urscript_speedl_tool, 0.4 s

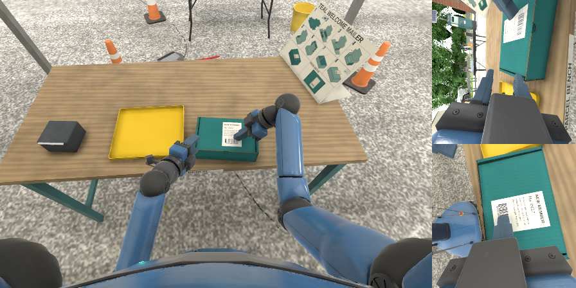R 85 659 454, -60 80 3, 6 0 100, 0. L -75 614 392, 38 42 82, -13 91 -40, 40. Base. Head 0 57. Camera 1562, 0 84 54, 100 0 0

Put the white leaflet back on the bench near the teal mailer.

speedl(in_tool([-0.132, 0.067, -0.217, -0.01, 0.62, 0.00]), a=5) # right
rq_move(146) # right
speedl(in_tool([0.000, 0.000, 0.000, 0.00, 0.00, 0.00]), a=5) # left
rq_move(146) # left
set_base([0.000, 0.000, 0.000])
set_head([0.00, 0.00])
